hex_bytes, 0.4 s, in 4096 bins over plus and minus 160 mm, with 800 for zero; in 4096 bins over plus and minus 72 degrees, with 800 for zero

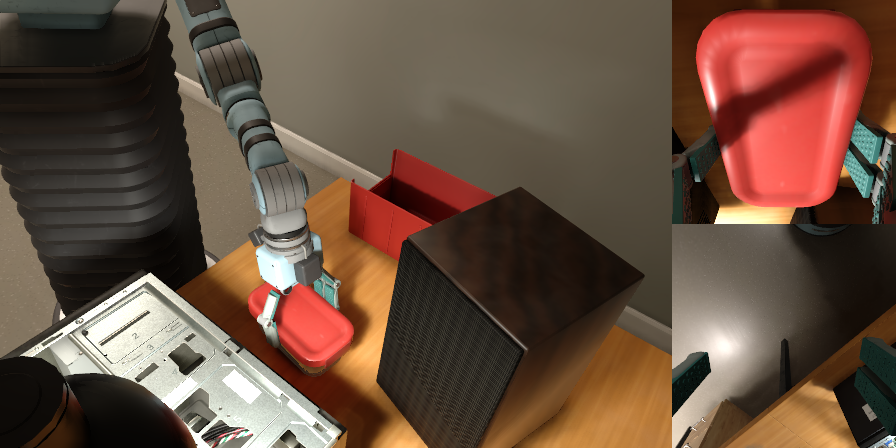R -634 461 438, 0 100 0, 100 0 9, 120. L -17 663 519, 14 98 -15, 72 0 70, 97. Camera 718, 4 67 75, 100 -5 0

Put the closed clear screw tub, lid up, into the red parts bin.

7FF8008008008008000007F67F979B8008008003DA
